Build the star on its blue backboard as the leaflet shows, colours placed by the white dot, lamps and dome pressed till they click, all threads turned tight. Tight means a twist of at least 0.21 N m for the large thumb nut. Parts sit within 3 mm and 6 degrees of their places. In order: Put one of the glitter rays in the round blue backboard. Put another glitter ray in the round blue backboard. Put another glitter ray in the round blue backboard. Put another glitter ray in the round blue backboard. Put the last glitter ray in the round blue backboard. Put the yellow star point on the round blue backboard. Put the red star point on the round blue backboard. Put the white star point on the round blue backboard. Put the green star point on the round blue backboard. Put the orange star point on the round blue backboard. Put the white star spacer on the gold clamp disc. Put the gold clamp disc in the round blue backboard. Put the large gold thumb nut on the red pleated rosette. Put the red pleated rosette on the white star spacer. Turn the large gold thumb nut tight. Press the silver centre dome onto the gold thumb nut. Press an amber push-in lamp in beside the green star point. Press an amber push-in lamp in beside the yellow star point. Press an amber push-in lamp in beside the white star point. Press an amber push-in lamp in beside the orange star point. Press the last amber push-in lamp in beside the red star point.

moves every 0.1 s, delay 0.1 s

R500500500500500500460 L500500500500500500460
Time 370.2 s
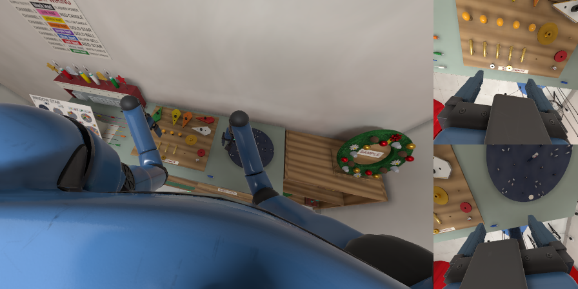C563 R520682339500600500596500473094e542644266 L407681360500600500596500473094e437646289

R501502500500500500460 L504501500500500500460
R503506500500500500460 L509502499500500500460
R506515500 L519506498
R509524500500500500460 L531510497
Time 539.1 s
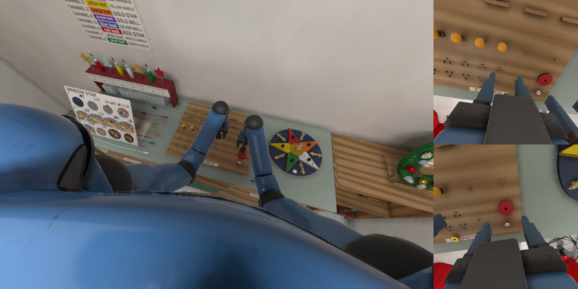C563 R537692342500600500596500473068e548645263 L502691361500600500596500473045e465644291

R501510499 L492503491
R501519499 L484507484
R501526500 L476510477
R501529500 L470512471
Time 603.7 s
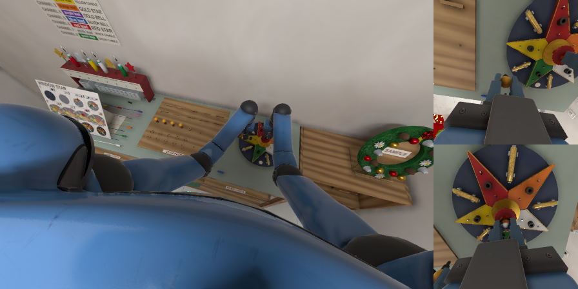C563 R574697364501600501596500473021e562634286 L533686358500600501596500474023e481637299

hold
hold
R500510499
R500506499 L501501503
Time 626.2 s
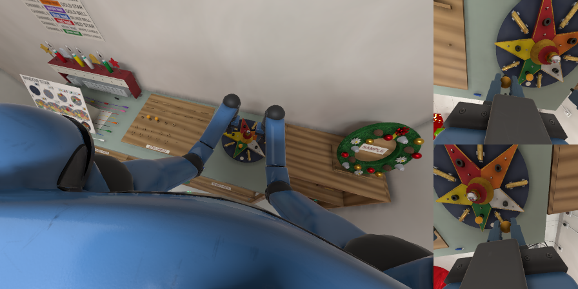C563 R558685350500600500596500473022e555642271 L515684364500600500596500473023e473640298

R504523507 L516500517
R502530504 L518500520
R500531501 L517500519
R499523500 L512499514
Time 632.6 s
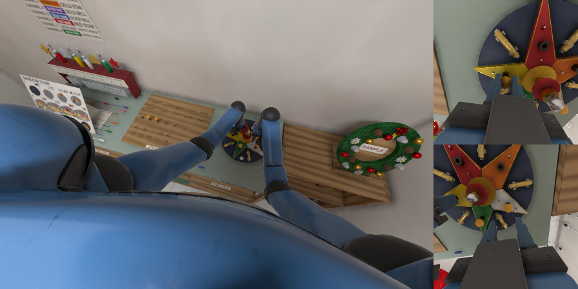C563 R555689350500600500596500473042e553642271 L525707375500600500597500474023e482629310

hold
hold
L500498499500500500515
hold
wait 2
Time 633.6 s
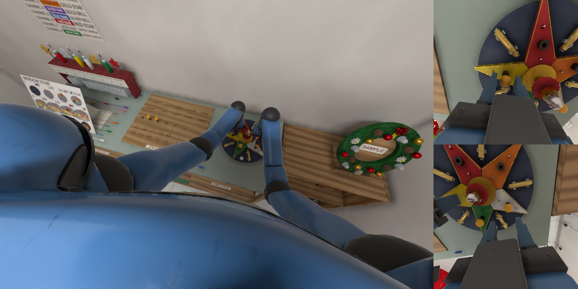C563 R555689350500600500596500473042e554642271 L525706375500600500596500474038e482629310

L499484500500500500505
L499474500
R497499500 L497471498
R492499501 L493474496
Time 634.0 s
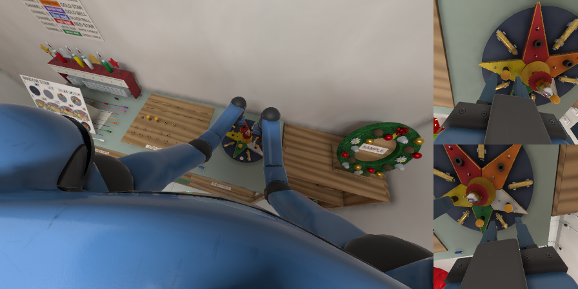C563 R555689350500600500596500473042e553642271 L524696375501600501596500474038e480632308

R484500504 L484480491
R475500506 L472486484499501500500
R474499506501500501500 L465493480
R481499505 L465498481
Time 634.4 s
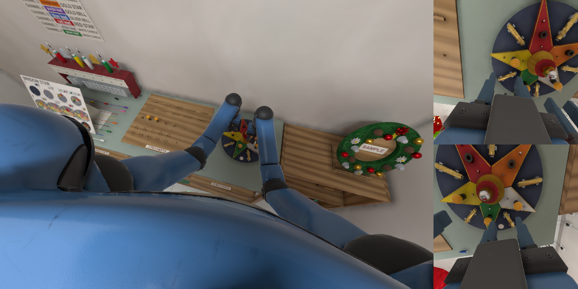C563 R547689352500600500596500473042e551641272 L515690370501600500596499473043e475636303

R489499502 L472500484
L482500489
R500500500 L491500495500500501500
hold
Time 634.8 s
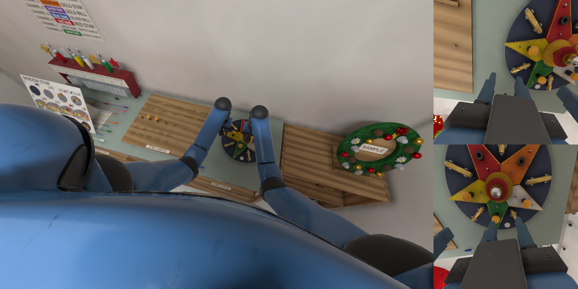C563 R543689353500600501596500473042e550641274 L505689364501600500596499473043e468643295

hold
R500500500
L499500499
B500501500
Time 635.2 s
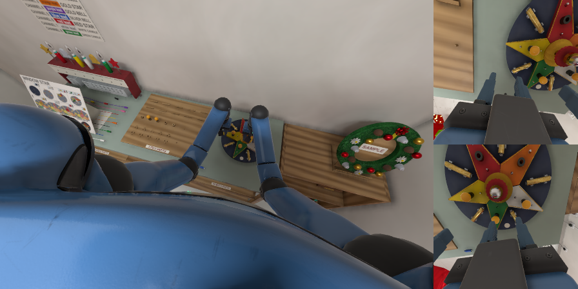C563 R543689353500600501596501473042e549641274 L505689364500600500596500473043e467643294

B500505500
B500511500
B500517500
B500523500
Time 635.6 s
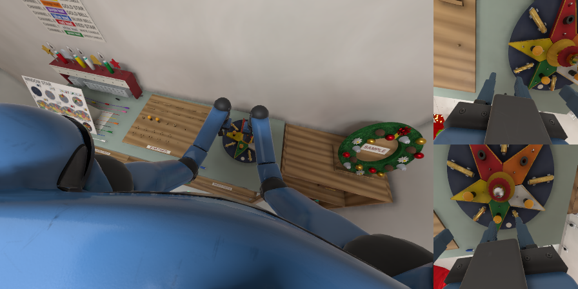C563 R542689353499600501596501473042e549641274 L504689364500600500596500473043e467643294

B500529500
B500534499
B500539499
B500543500
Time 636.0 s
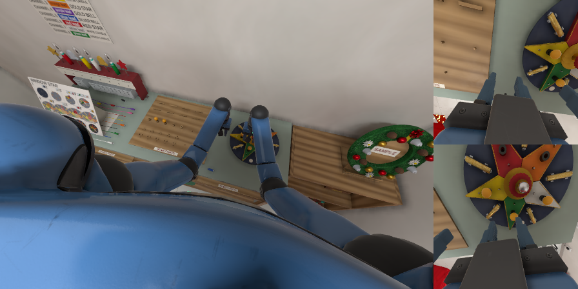C563 R543689353499600501596501473042e551641273 L504690364500600500596500473043e469643294

B500547500
B500551499
B500554499
B500557500
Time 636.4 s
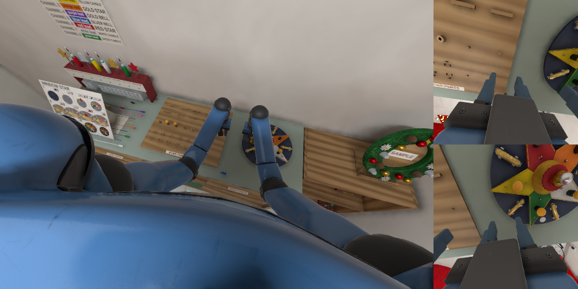C563 R543689353499600501596501473042e552641273 L504689364500600500596500473043e469643294

B500559500
B500561499
B500562499
B500563499
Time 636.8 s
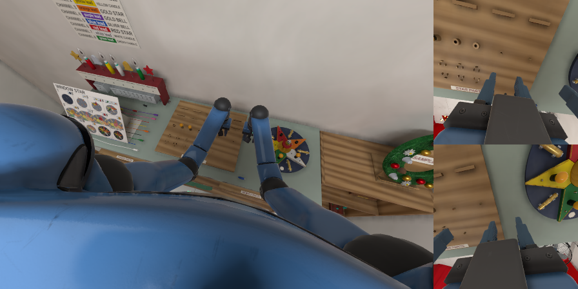C563 R543689353500600501596501473042e553641273 L504690364500600500596500473043e470643293

B500562499
B500562500
B500561500
B500559499
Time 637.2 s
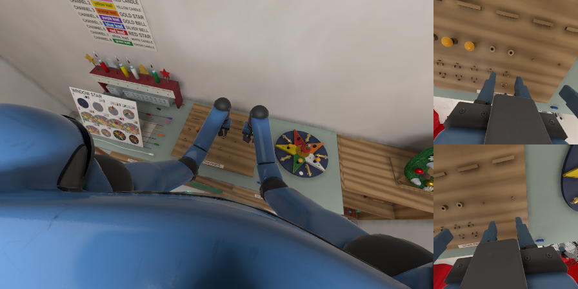C563 R543689353500600501596501473042e553641273 L505690364500600500596500473043e470643293

B500557499
B500554500
B500551500
B500547499
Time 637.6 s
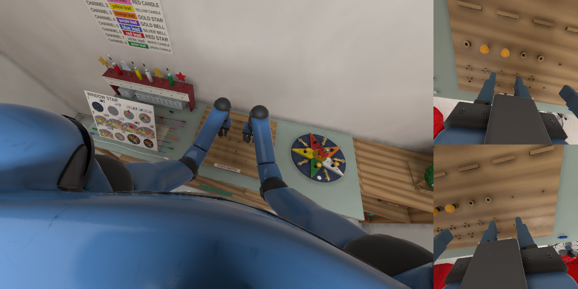C563 R543689353500600501596500473042e553641273 L505690364500600500596500473043e470643293

B500543499
B500538500
B500533500
B500528499
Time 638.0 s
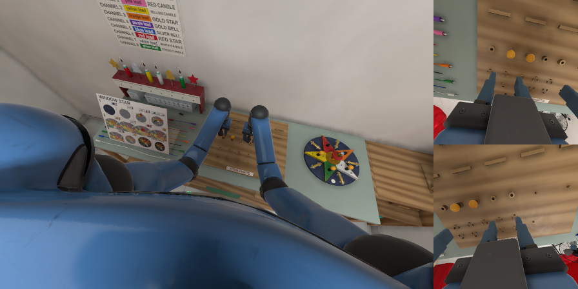C563 R543689353500600501596500473042e552641273 L505690364500600500596500473043e469643294

B500523500
B500517500
B500511500
B500506500
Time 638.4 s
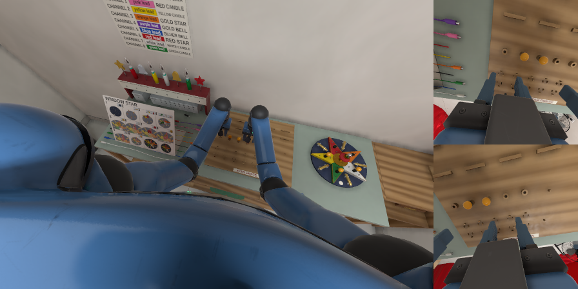C563 R543689353500600501596500473042e551641273 L505690364501600500596499473043e468643294

hold
hold
hold
hold
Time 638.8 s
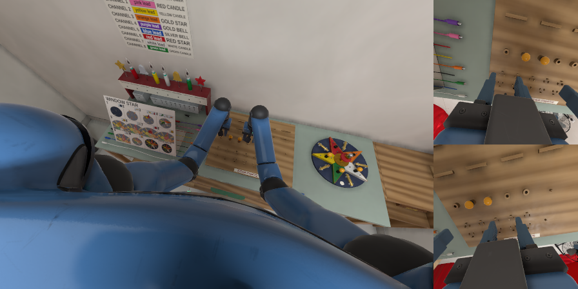C563 R543689353500600501596501473042e549641274 L504690364500600500596500473043e467643294

hold
R497503503 L495503503
R495507507 L490506507
R491513513 L484511512
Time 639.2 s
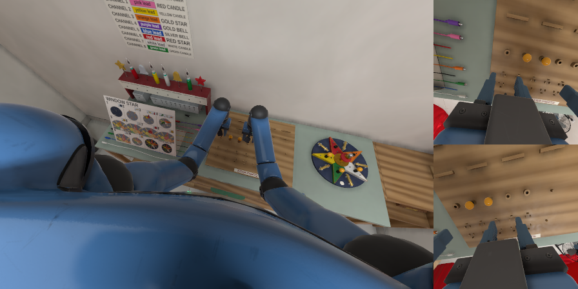C563 R542691355500600500596501473042e549640275 L503691366500600500596500473043e466643295

R488519518 L479514516
R486521521 L481512513
R485520520500500499500 L487508509
R489514514 L494504504
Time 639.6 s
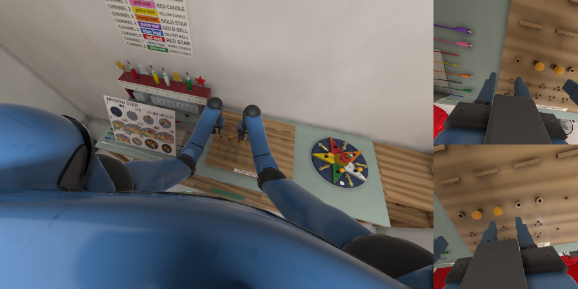C563 R537699362500600500596500473042e547636281 L495696371500600500596500473043e464642297

R494508508
R498503503
R499500501
R500500500 L500499500
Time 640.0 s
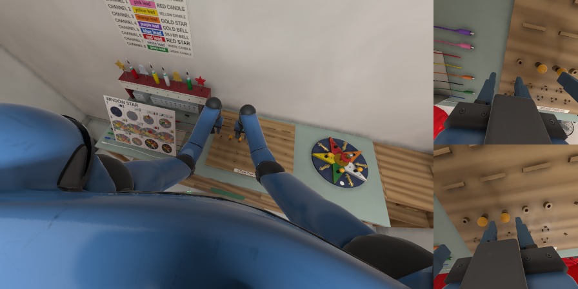C563 R535702365501600500596499473042e545632287 L495696371500600500596500473043e464642297

hold
hold
hold
hold
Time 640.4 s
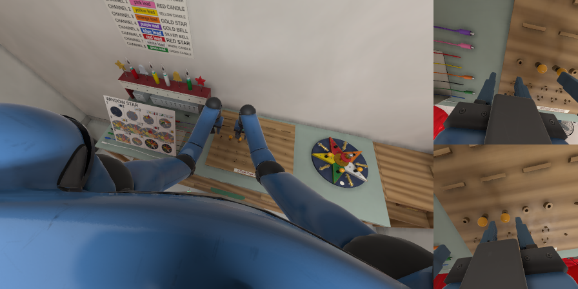C563 R535702365500600500596500473042e545632287 L495696371500600500596500473043e464642297

hold
R499504500
R499509501499499501500
R499515501
R499519501
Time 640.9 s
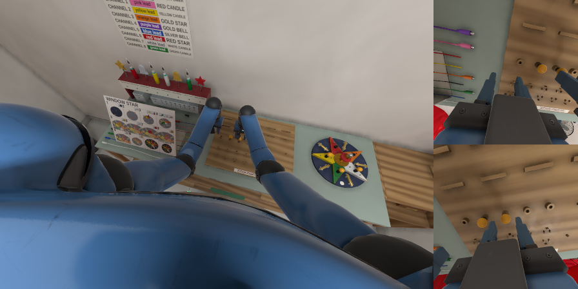C563 R534704366500600500596500473042e545631288 L495696371500600500596500473043e464642298

R499517500
R500511500
R500504500
hold
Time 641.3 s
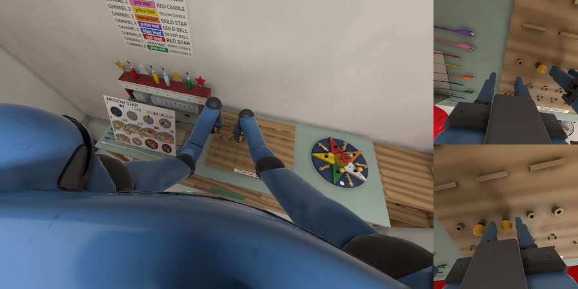C563 R534712366500600499596500473042e545629290 L495696371500600500596500473043e464642297

R500500500501500500460
R500500500500500500460
R500500500500500500460
hold
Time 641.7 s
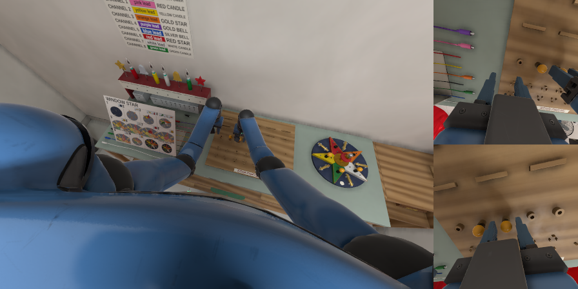C563 R534712366500600499596500473042e545629291 L495696371500600500596500473043e464642298

hold
R500499499500500500473
hold
R500500500
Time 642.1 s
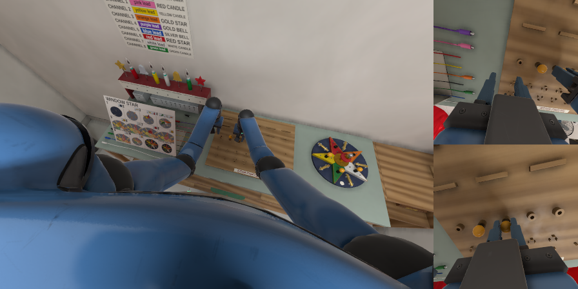C563 R534712366500600500596500473023e545629290 L495696371500600500596500473043e464642297

hold
hold
hold
hold
R500494500
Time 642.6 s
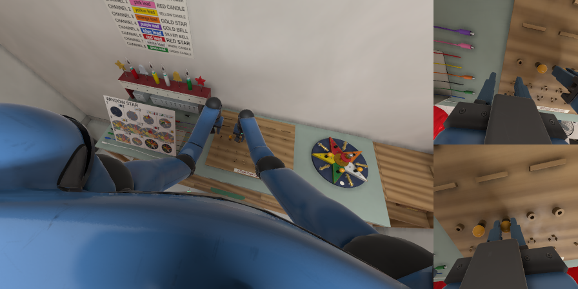C563 R534712366500600500596500473022e545629290 L495696371500600500596500473043e464642297

R500487500
R500479500
R501472499
R505467500
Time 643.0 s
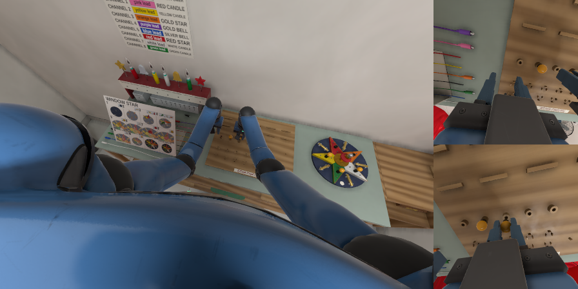C563 R534703366500600500596500473022e545631287 L495696371500600500596500473043e464642297

R511464502 L501500499
R518462504 L507501499
R524460505 L514503499
R526459506 L527506498
